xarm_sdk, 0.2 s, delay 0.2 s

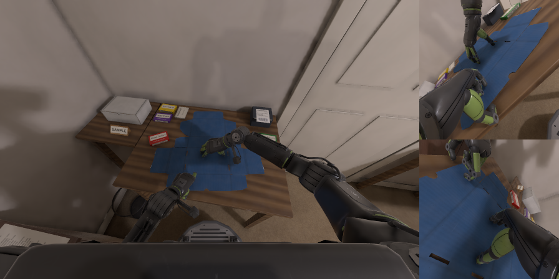R 485 -21 775, 19 1 -98, -1 100 1, 93, tips 13 -7 124, 19 101 126, 3 101 125, -12 102 122, -28 99 105. L 317 88 766, 13 -4 -99, -91 38 -14, 31, tips 16 -15 107, 16 -78 109, 6 -44 74, -10 -40 66, -22 -39 60. Base. Head 0 52. Camera 93 0 1412, 62 0 -79, 0 -100 0
right.set_servo_cartesian([484.7, -20.5, 774.9, 179.4, 10.9, -179.8])
right.set_gripper_position(825)
right.move_thumb(12.7, -7.4, 124.0)
right.move_index(18.7, 100.9, 125.7)
right.move_middle(3.5, 100.6, 125.0)
right.move_ring(-12.4, 101.8, 121.6)
right.move_little(-27.8, 99.2, 105.0)
left.set_servo_cartesian([316.7, 88.0, 766.1, -172.1, 0.9, -112.4])
left.set_gripper_position(270)
left.move_thumb(15.9, -15.4, 107.2)
left.move_index(16.0, -78.3, 108.6)
left.move_middle(6.0, -43.6, 73.9)
left.move_ring(-9.7, -40.2, 66.4)
left.move_little(-21.6, -38.7, 59.8)
base.move(0.0, 0.0, 0.0)
head.move(-0.1, 52.1)

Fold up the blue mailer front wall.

right.set_servo_cartesian([480.8, -24.6, 760.2, 180.1, 10.1, -179.3])
right.set_gripper_position(818)
right.move_thumb(15.4, -6.8, 124.3)
right.move_index(20.9, 100.4, 126.2)
right.move_middle(3.9, 99.8, 125.3)
right.move_ring(-12.5, 101.6, 121.7)
right.move_little(-28.1, 100.6, 104.2)
left.set_servo_cartesian([332.8, 90.9, 758.5, -172.2, 1.0, -113.1])
left.set_gripper_position(268)
left.move_thumb(15.9, -15.2, 107.2)
left.move_index(15.9, -78.4, 108.6)
left.move_middle(6.0, -43.6, 73.8)
left.move_ring(-9.8, -40.3, 65.6)
left.move_little(-21.4, -38.8, 59.9)
base.move(0.0, -0.1, 0.0)
